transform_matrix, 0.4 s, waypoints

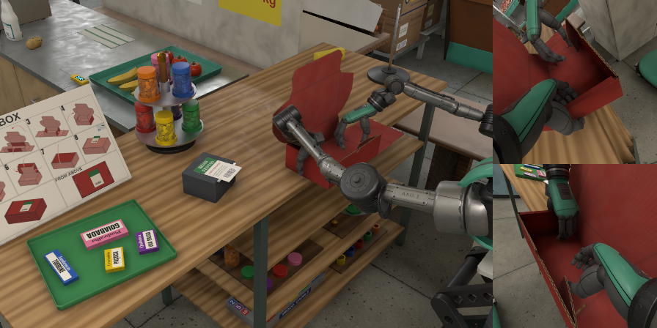R 566 -105 936, -17 27 -95, 83 56 1, 36, tips 15 22 124, 21 73 125, 4 73 125, -12 74 121, -28 76 109. L 617 58 910, 0 10 -100, 2 100 10, 46, tips 15 -22 124, 21 -82 125, 4 -82 125, -12 -77 121, -27 -79 110. Base. Camera -114 1103 1820, 56 -60 -58, -73 -68 -1
right matrix: -0.533 0.829 -0.170 0.566 0.784 0.559 0.270 -0.105 0.319 0.010 -0.948 0.936; gripper: 0.036; thumb: 0.015 0.022 0.124; index: 0.021 0.073 0.125; middle: 0.004 0.073 0.125; ring: -0.012 0.074 0.121; little: -0.028 0.076 0.109
left matrix: -1.000 0.016 0.003 0.617 0.016 0.995 0.096 0.058 -0.002 0.096 -0.995 0.910; gripper: 0.046; thumb: 0.015 -0.022 0.124; index: 0.021 -0.082 0.125; middle: 0.004 -0.082 0.125; ring: -0.012 -0.077 0.121; little: -0.027 -0.079 0.110
base: 0.000 0.000 0.000

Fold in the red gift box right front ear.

right matrix: -0.636 0.766 -0.094 0.592 0.737 0.639 0.221 -0.148 0.229 0.071 -0.971 0.966; gripper: 0.038; thumb: 0.016 0.021 0.124; middle: 0.004 0.074 0.125
left matrix: -1.000 0.015 -0.003 0.617 0.014 0.990 0.144 0.066 0.005 0.144 -0.990 0.892; gripper: 0.045; thumb: 0.015 -0.020 0.124; index: 0.021 -0.078 0.125; middle: 0.004 -0.079 0.125; ring: -0.012 -0.074 0.121; little: -0.027 -0.076 0.110
